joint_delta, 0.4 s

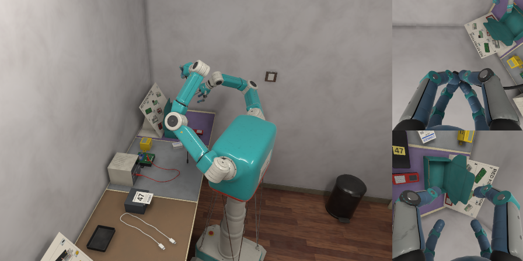R joints 64 81 -29 121 80 -84 72, 483 -315 390, 66 12 -74, 73 -33 60, 69, tips 0 -42 123, 41 0 123, 0 41 123, -41 0 123. L joints 114 12 -19 79 45 -101 86, 437 -89 670, 76 -50 -42, -64 -44 -63, 4, tips 0 11 121, 4 0 117, 0 -6 118, -13 0 121. Torso joints 518. Base. Camera -324 1164 1319, 38 -71 -59, -87 -49 2

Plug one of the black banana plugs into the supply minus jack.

R499500500501499501500501t500499500i501500500m500501500r500500500 L464575417694621440670496t500483489i483500487m500518487r527500482 B500500500
